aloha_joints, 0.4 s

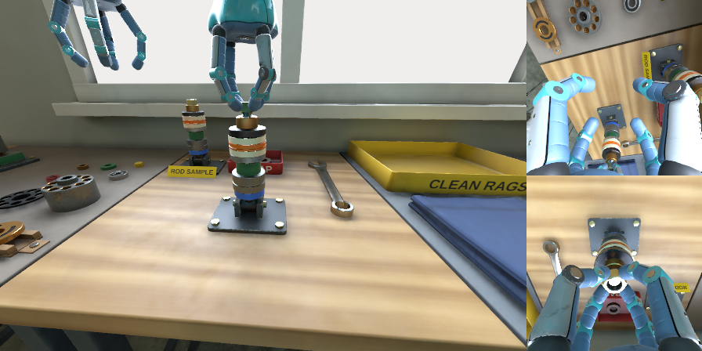R joints 114 22 -89 74 115 -82 30, 459 28 195, 0 0 -100, 75 66 0, 19, tips 0 -15 122, 16 0 123, 0 17 123, -17 0 122. L joints 106 57 -86 75 -69 95 68, 541 266 256, -1 1 -100, 88 48 0, 59, tips 0 36 123, 36 0 123, 0 -37 123, -37 0 123. Torso joints 385. Base. Camera 170 1 210, 91 1 -41, 1 -100 0
[1.855, 1.001, -1.502, 1.309, -1.211, 1.657, 1.180, 0.47, 0.000, 0.036, 0.123, 0.036, 0.000, 0.123, 0.000, -0.037, 0.123, -0.037, 0.000, 0.123, 1.988, 0.389, -1.554, 1.292, 2.011, -1.433, 0.526, 0.15, 0.000, -0.015, 0.122, 0.016, 0.000, 0.123, 0.000, 0.017, 0.123, -0.017, 0.000, 0.122, 0.385, 0.000, 0.000, 0.000]

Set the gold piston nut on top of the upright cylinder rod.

[1.854, 1.000, -1.503, 1.309, -1.212, 1.657, 1.180, 0.47, 0.000, 0.036, 0.123, 0.037, 0.000, 0.123, 0.000, -0.037, 0.123, -0.037, 0.000, 0.123, 1.992, 0.391, -1.558, 1.296, 2.012, -1.427, 0.575, 0.18, 0.000, -0.018, 0.123, 0.018, 0.000, 0.123, 0.000, 0.020, 0.123, -0.020, 0.000, 0.123, 0.385, 0.000, 0.000, 0.000]
